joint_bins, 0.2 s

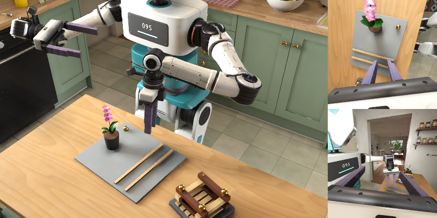R joints 63 37 -37 89 -36 82 -48, 412 -54 382, -37 93 -7, 93 36 -13, 128. L joints 81 53 -70 124 -96 101 -3, 406 215 130, 14 1 -99, -93 -33 -13, 36. Torso joints 398. Base. Camera 1130 837 952, -62 -48 -61, -61 80 -1

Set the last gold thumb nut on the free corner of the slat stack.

129 128 128 128 128 128 129 255 135 95 118 120 135 130 193 72 126 128 128 128
